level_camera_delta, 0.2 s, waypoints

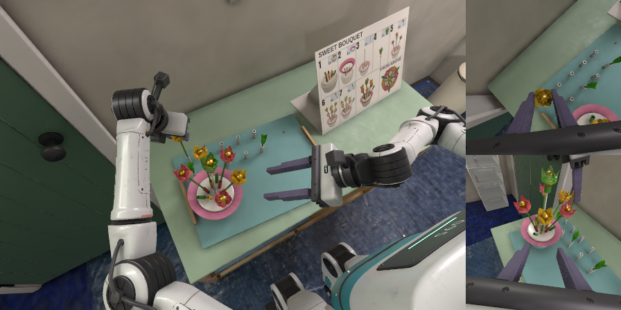R 85 575 224, -75 66 12, 16 0 99, 60. L -171 584 379, 7 93 36, 99 -1 -17, 36. Camera 765, -2 88 47, 100 2 0

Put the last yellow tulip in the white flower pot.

R500500500 L495461484501495498494
